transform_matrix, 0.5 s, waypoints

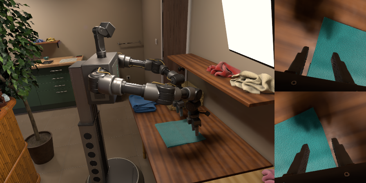R 655 -204 82, 13 2 -99, 12 -99 0, 47. L 598 42 81, 12 3 -99, 29 -96 1, 48. Base. Camera 343 -1200 822, -5 92 -40, 100 3 -6
right matrix: 0.984 0.120 0.131 0.655 0.119 -0.993 0.020 -0.204 0.133 -0.004 -0.991 0.082; gripper: 0.047
left matrix: 0.947 0.295 0.125 0.598 0.293 -0.956 0.032 0.042 0.129 0.006 -0.992 0.081; gripper: 0.048
base: 0.000 0.000 0.000

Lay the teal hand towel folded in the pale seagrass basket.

right matrix: 0.934 -0.351 0.068 0.635 -0.350 -0.936 -0.026 -0.207 0.073 0.001 -0.997 0.079
left matrix: 0.693 0.719 0.046 0.576 0.717 -0.695 0.059 0.033 0.075 -0.008 -0.997 0.079; gripper: 0.047
